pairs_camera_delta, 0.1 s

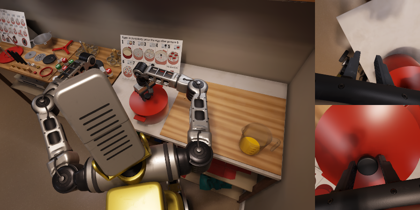R -57 -50 1068, 12 57 81, -75 59 -31, 47. L -311 -97 1054, 12 58 81, 84 -49 23, 30. Base. Camera 964, -12 -58 -81

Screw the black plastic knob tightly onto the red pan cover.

R: position x=+0 y=+0 z=+0 rotation rx=+0.0 ry=+0.1 rz=+0.1 | base forward=+0 left=+0 turn_left=+0.0
